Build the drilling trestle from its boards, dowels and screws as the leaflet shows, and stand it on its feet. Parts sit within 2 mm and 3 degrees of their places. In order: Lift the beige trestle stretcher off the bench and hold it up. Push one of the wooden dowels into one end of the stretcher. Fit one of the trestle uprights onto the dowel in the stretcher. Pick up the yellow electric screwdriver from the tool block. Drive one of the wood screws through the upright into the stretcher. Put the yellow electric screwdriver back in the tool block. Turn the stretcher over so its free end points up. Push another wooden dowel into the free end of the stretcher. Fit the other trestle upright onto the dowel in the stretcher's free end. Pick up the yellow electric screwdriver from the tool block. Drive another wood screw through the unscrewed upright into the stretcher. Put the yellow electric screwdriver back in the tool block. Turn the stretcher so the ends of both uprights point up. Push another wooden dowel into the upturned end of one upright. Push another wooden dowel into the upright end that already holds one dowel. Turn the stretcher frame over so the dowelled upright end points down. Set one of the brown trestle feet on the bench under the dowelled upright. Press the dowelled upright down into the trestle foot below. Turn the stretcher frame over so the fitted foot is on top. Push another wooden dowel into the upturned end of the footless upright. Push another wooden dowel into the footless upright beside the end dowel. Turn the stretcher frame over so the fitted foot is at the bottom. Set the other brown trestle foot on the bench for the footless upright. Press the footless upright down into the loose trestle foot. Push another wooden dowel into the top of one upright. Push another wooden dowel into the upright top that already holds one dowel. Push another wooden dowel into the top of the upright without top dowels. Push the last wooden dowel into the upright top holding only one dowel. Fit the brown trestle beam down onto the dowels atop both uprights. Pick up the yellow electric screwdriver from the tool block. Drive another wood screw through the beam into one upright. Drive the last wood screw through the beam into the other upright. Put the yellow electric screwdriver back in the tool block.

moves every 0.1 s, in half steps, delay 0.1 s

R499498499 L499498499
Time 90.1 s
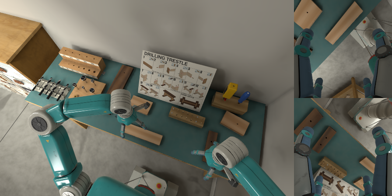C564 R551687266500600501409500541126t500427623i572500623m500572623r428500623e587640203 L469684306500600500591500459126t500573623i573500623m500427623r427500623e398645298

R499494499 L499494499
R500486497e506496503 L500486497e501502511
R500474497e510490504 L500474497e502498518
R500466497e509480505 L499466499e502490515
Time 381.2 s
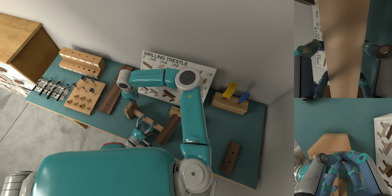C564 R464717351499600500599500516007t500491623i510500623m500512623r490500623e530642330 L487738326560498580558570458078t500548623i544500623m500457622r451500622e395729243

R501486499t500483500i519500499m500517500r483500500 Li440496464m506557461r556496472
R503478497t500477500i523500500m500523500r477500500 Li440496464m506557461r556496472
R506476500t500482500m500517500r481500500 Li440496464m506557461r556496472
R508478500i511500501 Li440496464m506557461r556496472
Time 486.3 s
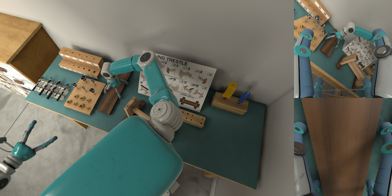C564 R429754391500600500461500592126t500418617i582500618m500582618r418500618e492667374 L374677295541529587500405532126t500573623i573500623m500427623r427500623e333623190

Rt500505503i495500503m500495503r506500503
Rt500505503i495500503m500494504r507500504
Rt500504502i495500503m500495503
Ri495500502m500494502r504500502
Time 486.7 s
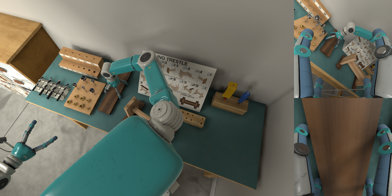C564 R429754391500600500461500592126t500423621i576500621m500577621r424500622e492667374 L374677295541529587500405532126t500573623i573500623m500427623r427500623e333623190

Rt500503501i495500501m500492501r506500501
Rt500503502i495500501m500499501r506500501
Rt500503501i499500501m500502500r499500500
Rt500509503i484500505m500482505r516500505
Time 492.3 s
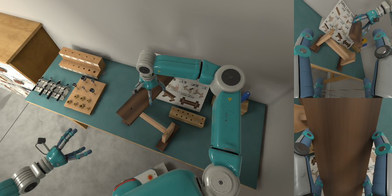C564 R490684347500600500496500600123t500430623i567500624m500567624r432500624e559631323 L416678286566527570508404528126t500573623i573500623m500427623r427500623e344624199

R499506483500528500500i423499479m497421478 L489504512522494496500
R498508482500534500500m497421478 L488506513524492495500
R499510480500536500500m497421478 L489506512521494495500
R500510479500536500500m497421478 L493504507514496496500
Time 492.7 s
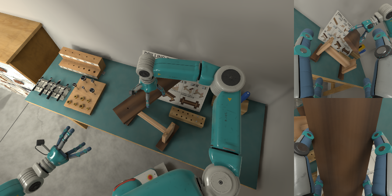C564 R489687343500600500518500598123t500430623i567500624m500567624r432500624e559632323 L414679289563512577504401513126t500573623i573500623m500427623r427500623e343631202

R500510479500538500500m497421478 L496500504510498498500
R500510479500538500500m497421478
R499510480501536499500m497421478
R498510479501536499500m496421478
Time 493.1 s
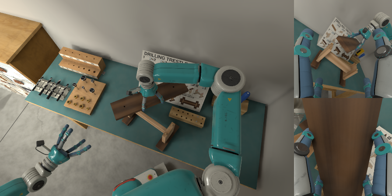C564 R489690339500600500546500589123t500430623i567500624m500567624r432500624e560632323 L413679290562507578503400507126t500573623i573500623m500427623r427500623e343632203

R498510479501536501500m496421478
R498510479501536501500i423499480m496421478
R499510480500538500500i423499480m496421478
R499510480500538500500i423499480m496421478r582499477
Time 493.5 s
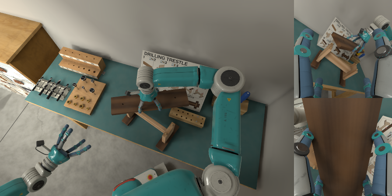C564 R489694335500600500569500573123t500430623i567500624m500567624r432500624e560633323 L413679290562507578503400507126t500573623i573500623m500427623r427500623e343632203

R498510479500536500500i423499480m496421478r582499477e497498500
R499510477500536500500i423499480m496421478r582499477e497496500
R499508477500536500500i423499480m496421478r582499477
R498510479500538500500i424499480m496421478r582499477
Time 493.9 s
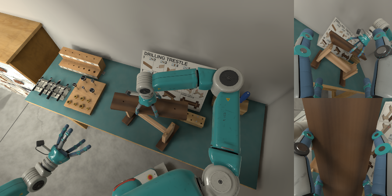C564 R488697331500600500587500550123t500430623i567500624m500567624r432500624e559633323 L413679290562507578503400507126t500573623i573500623m500427623r427500623e343632203

R499510480500538500500i424499480m496421478r582499477
R499512480500536500500i424499480m496421478r582499477
R499514483500530500500i424499480m496421478r582499477
R498518485500524500500i424499480m496421478r582499477
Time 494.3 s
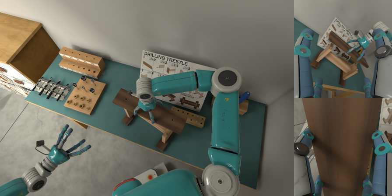C564 R488700328500600500596500527123t500430623i567500624m500567624r432500624e559634324 L413679290562507578503400507126t500573623i573500623m500427623r427500623e343632203

R499516489500516500500i424499480m496422478r582499477
R501512493500508500500i424499480m496422478r582499477
R501506496m496422478r582499477
Ri424499481m496422478r582499477
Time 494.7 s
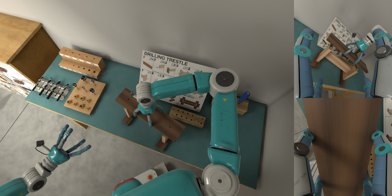C564 R487705325500600500599500513123t500430623i567500624m500567624r432500624e558637324 L413679290562507578503400507126t500573623i573500623m500427623r427500623e343632203

Ri424499481m496422478r582499477
Ri424499481m496422478r582499477
R501494499500502500500i424499481m496422478r582499477
Ri424499481m496422478r582499477
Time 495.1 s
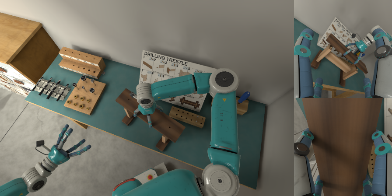C564 R487706325500600500599500514123t500430623i567500624m500567624r432500624e558637324 L413679290562507578503400507126t500573623i573500623m500427623r427500623e343632203

Ri424499481m496422478r582499477
R500496500i424499481m496422478r582499477
R500500500501500501500i424499481m496422478r582499477
R499504499i424499481m496422478r582499477
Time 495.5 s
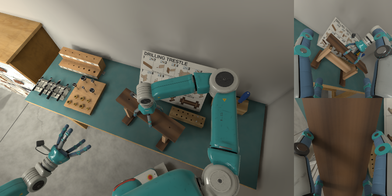C564 R487706326500600500599500513123t500430623i567500624m500567624r432500624e558637324 L413679290562507578503400507126t500573623i573500623m500427623r427500623e343632203

R499506499i425499481m496422478r583499477
R500506500i425499481m496422478r583499477
R500504500i425499481m496422478r583499477
R500504500i425499481m496422478r583499477
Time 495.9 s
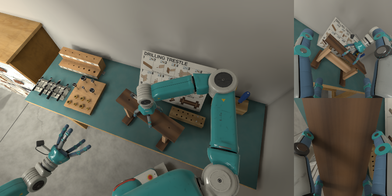C564 R487708326500600500599500513123t500430623i567500624m500567624r432500624e558639324 L413679290562507578503400507126t500573623i573500623m500427623r427500623e343632203

R500504500501500501500i425499481m495422478r583499476
R501504499i425499481m495422478r583499476
R501504499i425499481m495422478r583499476
R500506497i425499481m495422478r583499476
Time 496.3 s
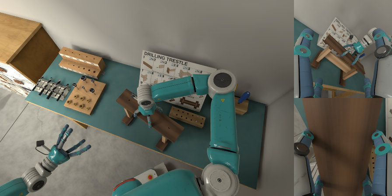C564 R487711326499600501599501513123t500430623i567500624m500567624r432500624e558640324 L413679290562507578503400507126t500573623i573500623m500427623r427500623e343632203

R500506497i425499481m495422478r583499476
R503506497i425499481m495422478r583499476
R501506499500500500500i425499481m495422478r583499476
R501510499i425499481m495422478r583499476 L501498499
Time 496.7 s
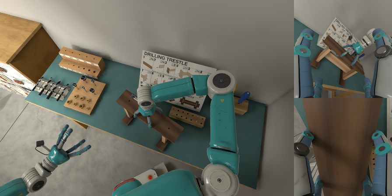C564 R487712326499600500599501513123t500430623i567500624m500567624r432500624e558641325 L413679290562507578503400507126t500573623i573500623m500427623r427500623e343632203

R501514499i425499481m495422478r583499476
R501518499t499556497i425499482m495422479r583499477
R501522499t499556497i425499482m495422479r583499477
R501526499t500555497i421500477m500420477r581500479
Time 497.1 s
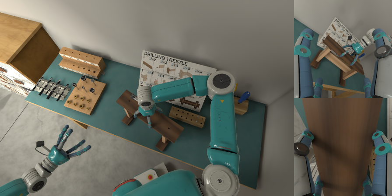C564 R487712326499600501599501513123t500430623i567500624m500567624r432500624e558641325 L413679290562507578503400507126t500573623i573500623m500427623r427500623e343632203

R500496500
hold
hold
R501496499
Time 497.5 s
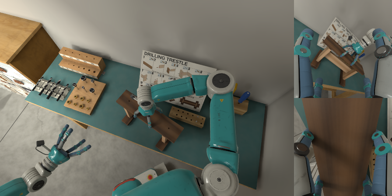C564 R487712326499600500599501513123t500430623i566500624m500567624r432500624e558641325 L413680290562507578503400507126t500573623i573500623m500427623r427500623e343632203

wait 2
R503500497t500537503i443500496m500443496r558500497
Rt500509502i486500503m500486503r514500503
Rt500499500i501500500m500501500r499500500
R503498497t500498500i502500500m500502500r498500500
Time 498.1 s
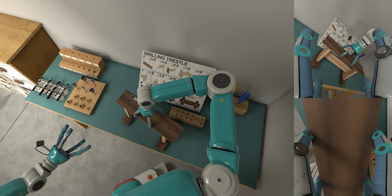C564 R487712326499600500599501513126t500429623i569500624m500569623r430500623e558641325 L413679290562507578503400507126t500573623i573500623m500427623r427500623e343632203

Rt500497500i502500500m500502500r498500500
R501494499t500496499i503500499m500503499r497500499
R501490499i504500498m500504499r496500498
R500484500i505500498m500504498r496500498
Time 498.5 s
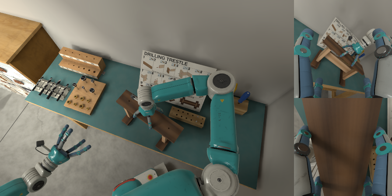C564 R487712326499600500599501513126t500424622i573500623m500574622r426500622e558641325 L413679290562507578503400507126t500573623i573500623m500427623r427500623e343632203

R501478499t500500499m500503499
R501476499t500501500i501500500m500501500r500500501
R500478497m500499500r501500501
R499484499
